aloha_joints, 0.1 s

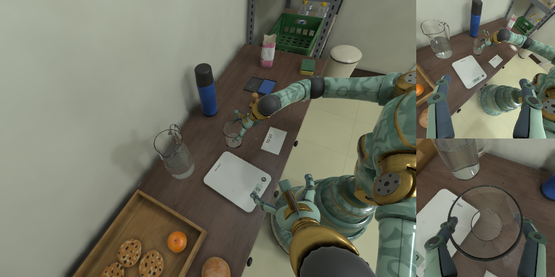R joints 72 12 -64 92 40 -77 129, 504 73 137, 57 33 -75, 50 -87 0, 72, tips 0 -42 97, 0 41 97. L joints 23 91 35 98 -46 98 -101, 292 320 407, 42 -65 -63, -72 -66 21, 83, tips 0 50 96, 0 -49 97. Torso joints 329. Camera 308 465 757, 36 -43 -83, -86 -49 -12
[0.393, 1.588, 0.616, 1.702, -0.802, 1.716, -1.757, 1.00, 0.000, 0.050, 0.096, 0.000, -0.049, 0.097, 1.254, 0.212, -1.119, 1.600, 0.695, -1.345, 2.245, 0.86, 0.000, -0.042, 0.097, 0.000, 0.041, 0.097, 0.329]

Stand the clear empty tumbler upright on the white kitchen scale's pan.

[0.393, 1.590, 0.616, 1.701, -0.800, 1.715, -1.757, 1.00, 0.000, 0.050, 0.096, 0.000, -0.049, 0.097, 1.265, 0.109, -1.151, 1.576, 0.696, -1.344, 2.232, 0.68, 0.000, -0.023, 0.098, 0.000, 0.010, 0.095, 0.329]
